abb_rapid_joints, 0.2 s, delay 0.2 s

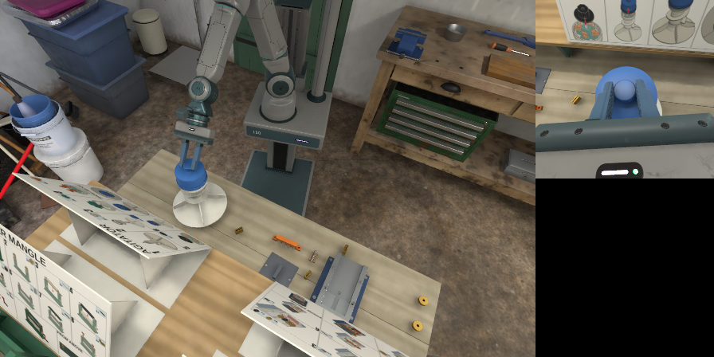R joints 75 13 53 126 72 6 88, 555 -178 248, 73 -6 -68, -8 -100 0, 28. Torso joints 494. Camera 1052 182 956, -57 -13 -81, -24 97 2
MoveAbsJ [74.6,13.1,53.2,125.6,72.5,5.6,87.7], vmax, fine, tool0;
g_MoveTo 28.5;
Set_torso [494.0];

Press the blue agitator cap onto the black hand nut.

MoveAbsJ [75.8,14.1,55.0,125.7,73.5,4.4,86.2], vmax, fine, tool0;
g_MoveTo 0.0;
